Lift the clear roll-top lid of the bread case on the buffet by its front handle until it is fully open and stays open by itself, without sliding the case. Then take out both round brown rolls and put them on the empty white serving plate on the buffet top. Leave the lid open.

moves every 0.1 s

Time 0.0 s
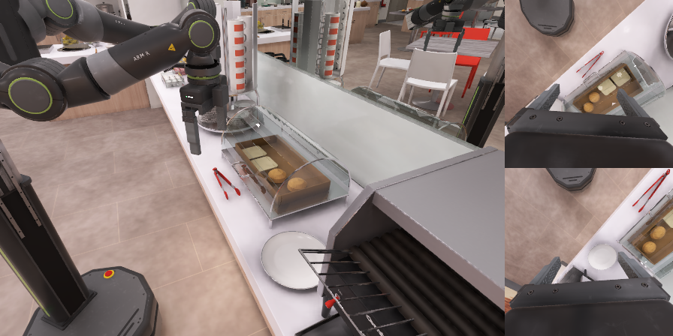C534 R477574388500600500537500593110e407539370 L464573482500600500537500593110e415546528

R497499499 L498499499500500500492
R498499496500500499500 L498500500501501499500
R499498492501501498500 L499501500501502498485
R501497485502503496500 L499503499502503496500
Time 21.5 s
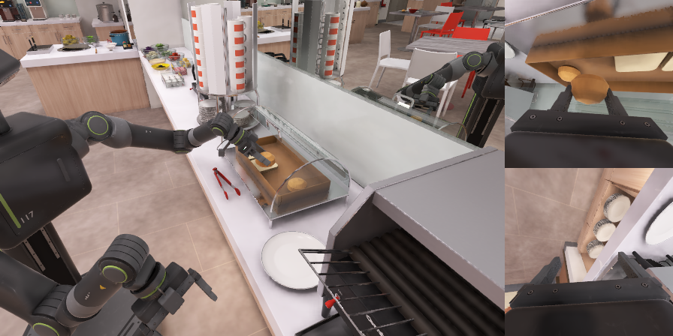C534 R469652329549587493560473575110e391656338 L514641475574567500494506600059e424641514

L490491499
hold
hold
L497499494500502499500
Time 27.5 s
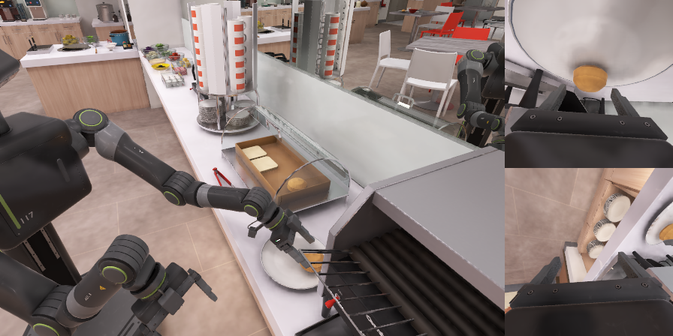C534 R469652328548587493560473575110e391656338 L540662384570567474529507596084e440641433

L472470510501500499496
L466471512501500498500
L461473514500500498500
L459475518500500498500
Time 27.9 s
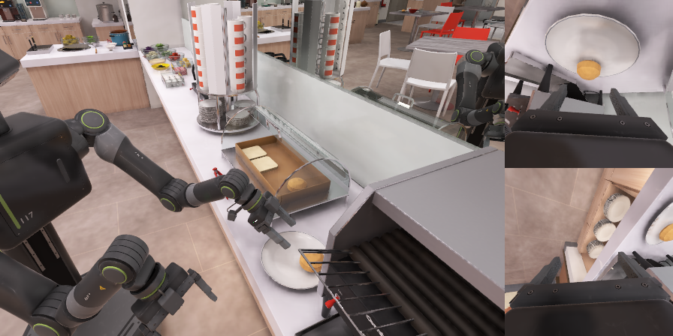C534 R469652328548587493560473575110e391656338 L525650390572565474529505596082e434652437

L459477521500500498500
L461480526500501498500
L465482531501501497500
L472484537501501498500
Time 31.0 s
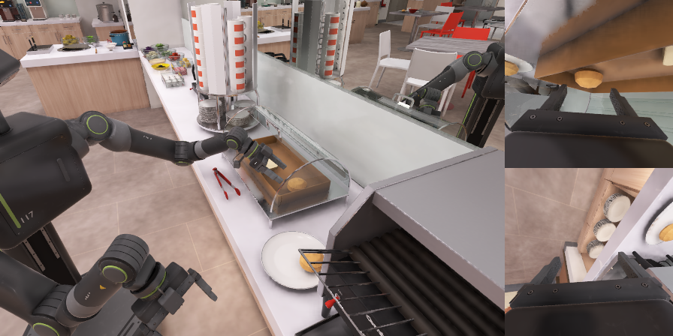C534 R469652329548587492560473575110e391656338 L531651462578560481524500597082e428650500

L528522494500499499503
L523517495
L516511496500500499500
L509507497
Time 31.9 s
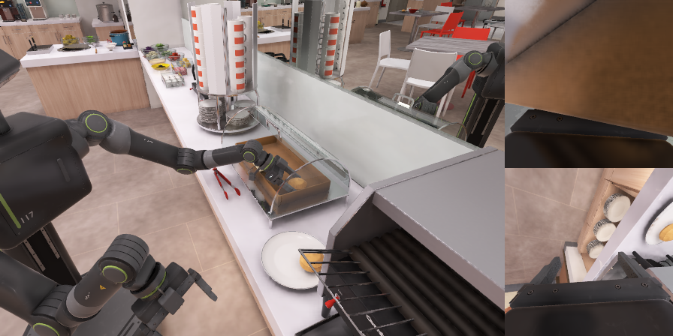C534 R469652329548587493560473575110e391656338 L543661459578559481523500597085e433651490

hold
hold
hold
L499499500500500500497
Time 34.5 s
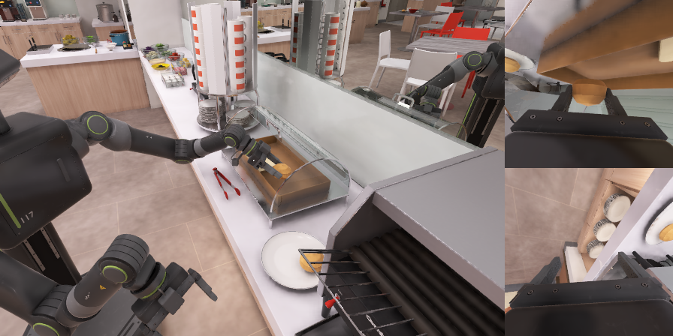C534 R469652329548587492560473575110e391656338 L527647463578559481523500597057e427648504

hold
L495496496
L490494491500501499500
L484492484
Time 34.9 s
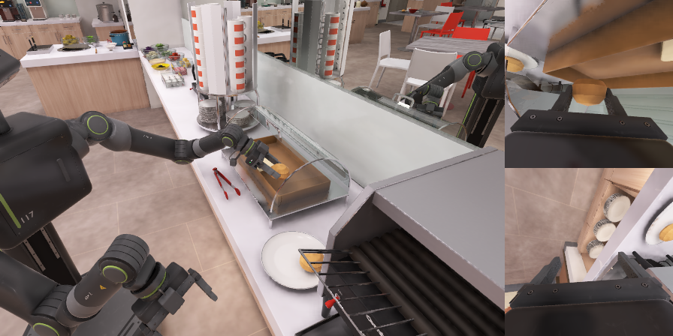C534 R469652329548587493560473575110e391656338 L525646460579559480524500597057e426649504

L479489478500502500500
L474487471500503500500
L470486466500503499500
L469488462500503499500
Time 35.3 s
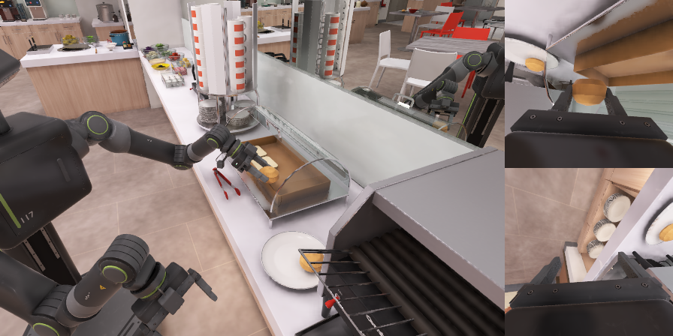C534 R469652329548587492560473575110e391656338 L513641447578558477528500596057e426652499

L471491460500503500500
L474495457
L478499455500502501500
L484503453
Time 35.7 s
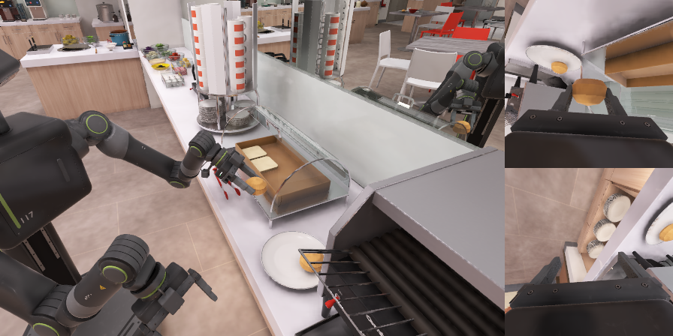C534 R469652328548587492560473575110e391656338 L503640428577558475531500595057e427661480

L490507453500502500500
L498510454
L507513456500502499500
L515516459
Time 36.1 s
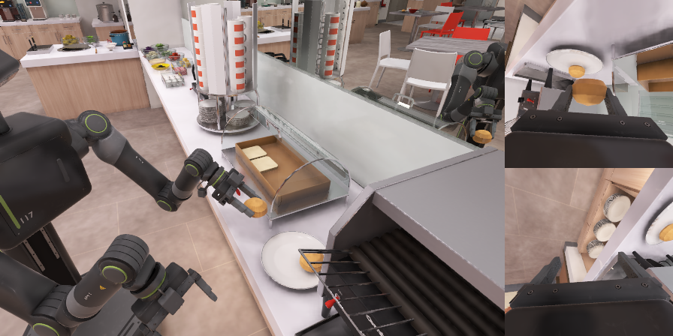C534 R469652328548587493560473575110e391656338 L504645408577558473534500594057e423668454

L521518463500500500500
L525521468500498500500
L527524472500497500500
L526527477500497500500
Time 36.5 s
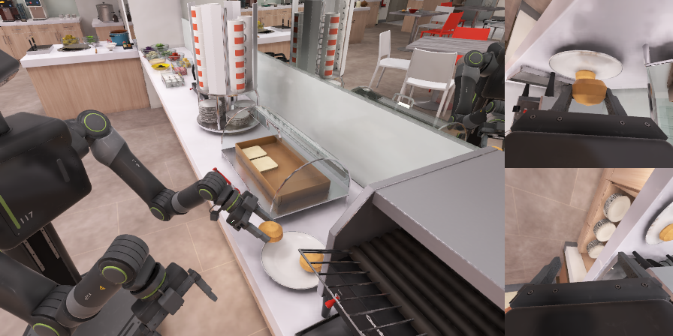C534 R469652328549587492560473575110e391656338 L515656393577559475531500595057e422666440

L524527483
L520526489499498500500
L516523494
L510519497
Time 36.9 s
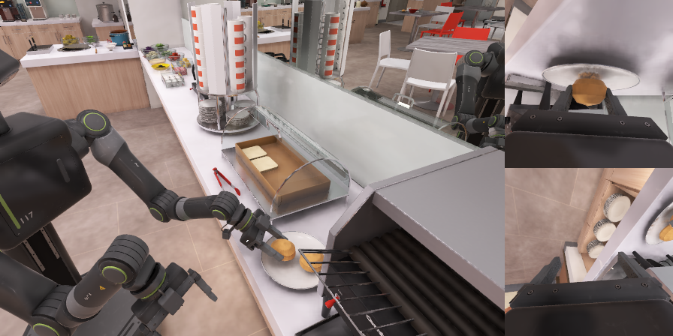C534 R469652328549587493560473575110e391656338 L523667388577559477529500596057e423663436

L506515500
L503509501
L501505502
hold
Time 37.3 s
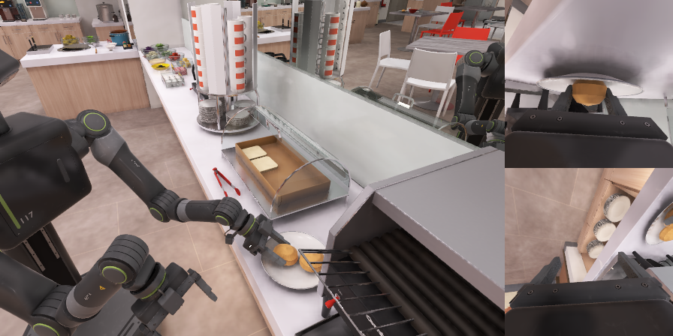C534 R469652328549587493560473575110e391656338 L525671388577559477529500596057e423663437

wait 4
L499500501
hold
hold
hold
L499499501500500500530
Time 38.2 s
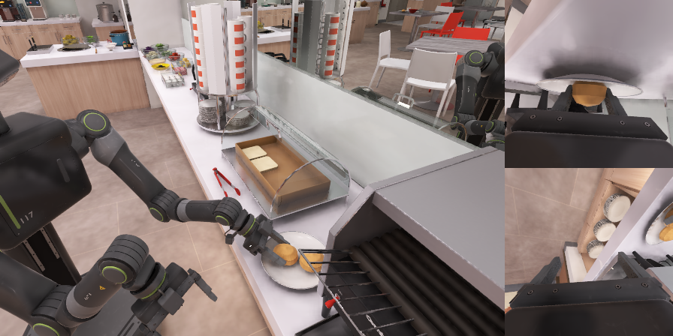C534 R469652328549587493560473575110e391656338 L525671388577559477529500596057e423664437

hold
hold
hold
hold
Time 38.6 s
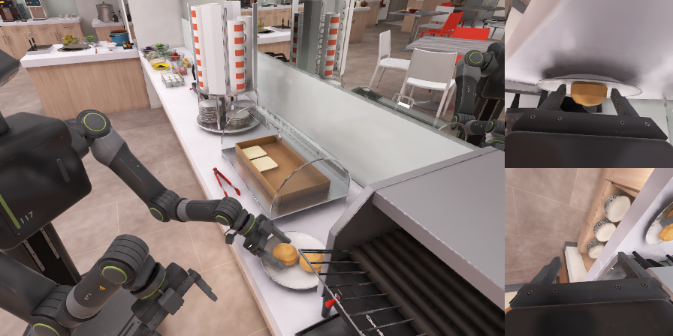C534 R469652328549587493560473575110e391656338 L525672388577559477529500596087e423664437

hold
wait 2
L496495500
L493489501
L490482503
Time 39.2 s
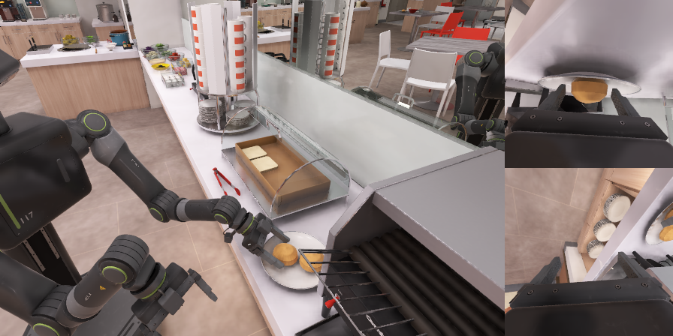C534 R469652328548587493560473575110e391656338 L523669389577559477529500596087e423664437

L486476504
L481469505
L477465506
L474463506
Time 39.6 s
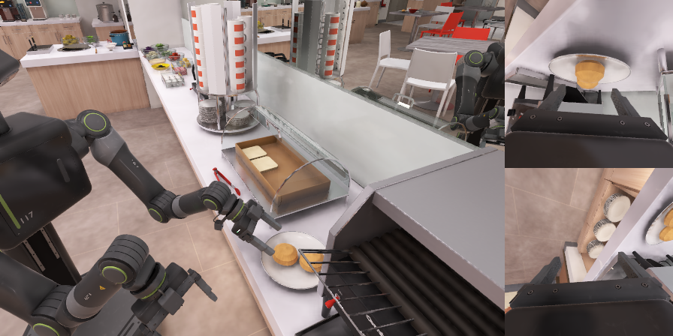C534 R469652328549587493560473575110e391656338 L516657391577559476529500596087e422665437

L473462506
L475465506
L478471505
L484479503
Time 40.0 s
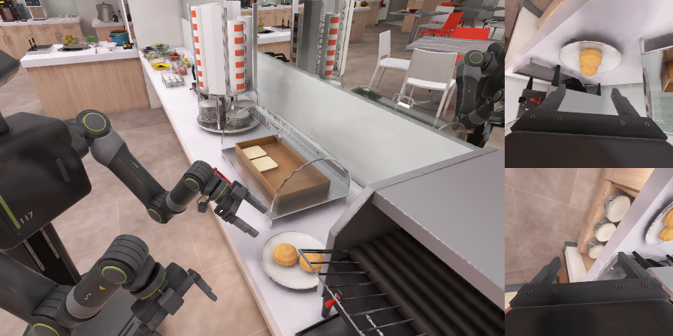C534 R469652328548587493560473575110e391656338 L505642394577559476529500596087e422664435

L489486502
hold
L498498501
hold
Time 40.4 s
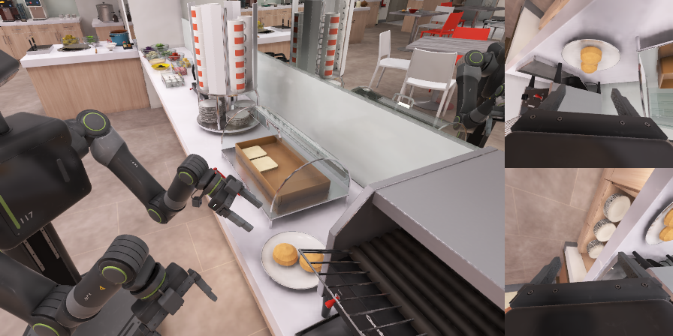C534 R469652328548587493560473575110e391656338 L502639394577559477529500596087e423663434

hold
hold
hold
hold
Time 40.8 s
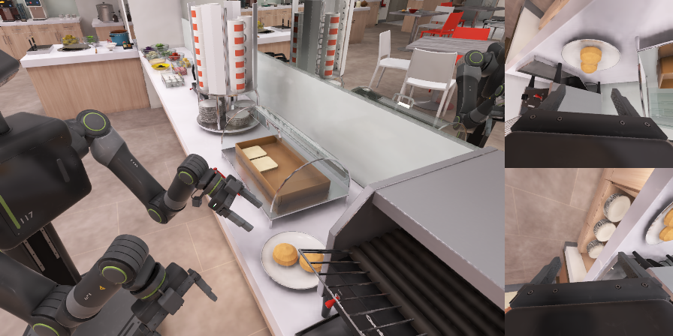C534 R469652328549587493560473575110e391656338 L502639394577559477529500596087e423663434

hold
hold
hold
hold
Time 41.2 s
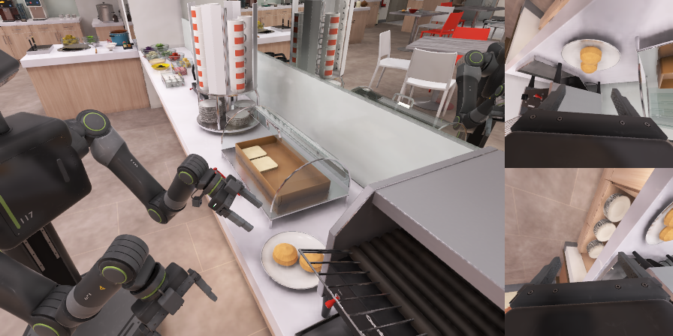C534 R469652328549587493560473575110e391656338 L502639394577559477529500596087e423663434

done
